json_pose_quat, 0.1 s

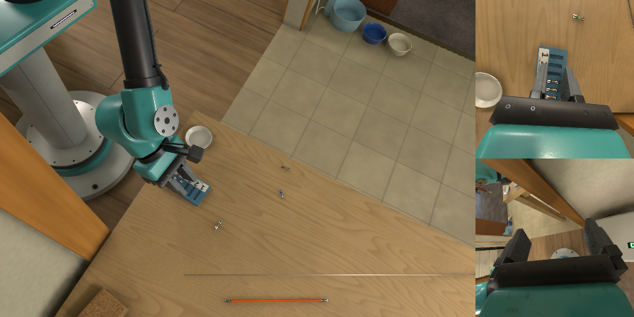R 393 -383 143, 73 40 -56, 18 -90 -41, 94. L 721 -44 29, 60 6 -80, 10 -99 0, 25. Camera 928 -232 767, -19 38 -91, 79 61 9
{"right": {"position": [0.393, -0.383, 0.143], "rotation": [0.228, -0.883, 0.005, -0.410], "gripper": 0.094}, "left": {"position": [0.721, -0.044, 0.029], "rotation": [0.015, -0.948, -0.048, -0.315], "gripper": 0.025}}

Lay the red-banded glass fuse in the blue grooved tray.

{"left": {"position": [0.727, -0.037, 0.039], "rotation": [0.005, -0.944, -0.025, -0.328]}}
